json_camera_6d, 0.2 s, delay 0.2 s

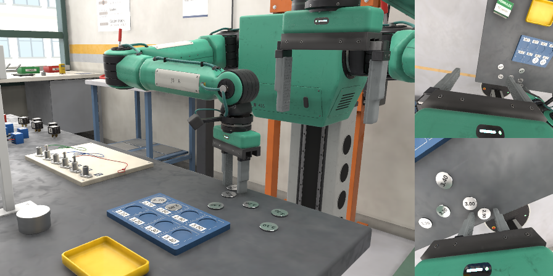R 59 99 814, -1 97 24, -51 -21 83, 44. L 151 -40 489, -1 97 24, -73 -17 66, 110. Camera 298, 1 -97 -23
{"right": {"position": [0.059, 0.099, 0.814], "rotation": [-0.860, 0.116, -0.498, -0.511, -0.209, 0.834], "gripper": 0.044}, "left": {"position": [0.151, -0.040, 0.489], "rotation": [-0.680, 0.169, -0.714, -0.734, -0.165, 0.659], "gripper": 0.110}}

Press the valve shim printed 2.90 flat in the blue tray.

{"right": {"position": [0.058, 0.096, 0.813], "rotation": [-0.860, 0.116, -0.498, -0.511, -0.209, 0.834], "gripper": 0.020}, "left": {"position": [0.151, -0.040, 0.489], "rotation": [-0.680, 0.168, -0.714, -0.734, -0.164, 0.660], "gripper": 0.110}}
